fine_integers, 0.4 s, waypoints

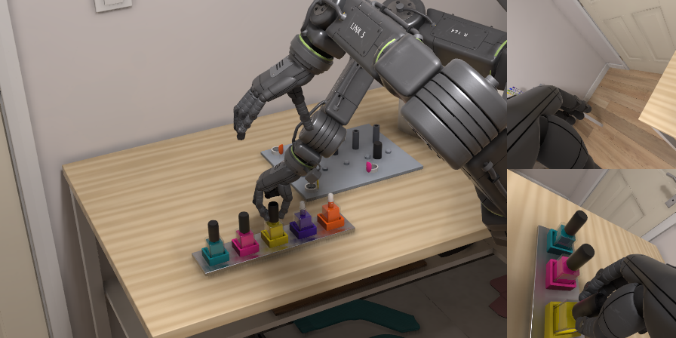R 539 -42 72, -2 0 -100, 99 17 -2, 13, tips 11 27 104, 21 53 105, 5 53 105, -8 34 48, -18 33 44. L 432 217 413, 0 0 -100, -93 -38 0, 81, tips 13 10 103, 18 -89 104, 3 -90 105, -11 -90 102, -24 -88 86. Base. Camera 34 1256 993, 33 -80 -51, -93 -36 -4
53898,-4204,7240,-20167,-23930,153,1296,1108,2706,10415,2092,5250,10519,491,5273,10497,-833,3425,4820,-1808,3318,4389,43238,21658,41250,-26086,17489,27,8060,1266,1034,10330,1773,-8905,10425,333,-8955,10524,-1054,-9010,10210,-2366,-8789,8573,0,0,0

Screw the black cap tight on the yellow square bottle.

54052,-4142,7302,-19837,-24333,6,1724,1110,2543,10439,2069,5538,10548,494,5551,10527,-839,3439,4800,-1810,3325,4387,43314,21781,41185,-26085,17492,37,8060,1266,1034,10330,1773,-8905,10425,333,-8955,10524,-1054,-9010,10210,-2366,-8789,8573,0,1,0
